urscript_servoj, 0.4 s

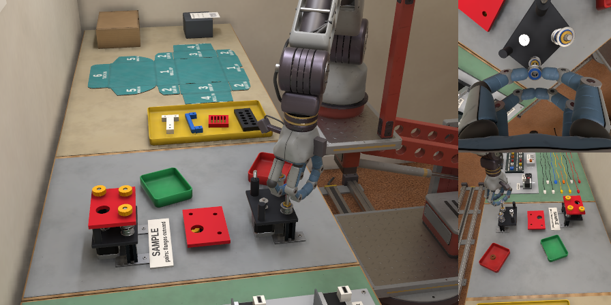R joints -63 35 90 0 55 -159, 576 541 908, 0 -1 -100, -73 -68 1, 18, tips 19 -16 131, 18 18 131, -18 6 130, -18 -5 130. Torso joints 342. Camera 839 1392 1502, -14 -86 -50, -99 16 0
servoj([-1.1081, 0.6184, 1.5701, -0.0055, 0.9631, -2.7782])
rq_move(219)
set_thumb([0.019, -0.016, 0.131])
set_index([0.018, 0.018, 0.131])
set_middle([-0.018, 0.006, 0.130])
set_ring([-0.018, -0.005, 0.130])
set_torso([0.342])

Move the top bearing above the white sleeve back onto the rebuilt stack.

servoj([-1.1082, 0.6207, 1.5719, -0.0056, 0.9588, -2.7778])
rq_move(249)
set_thumb([0.019, -0.010, 0.128])
set_index([0.018, 0.008, 0.127])
set_middle([-0.018, -0.003, 0.125])
set_ring([-0.018, 0.003, 0.126])
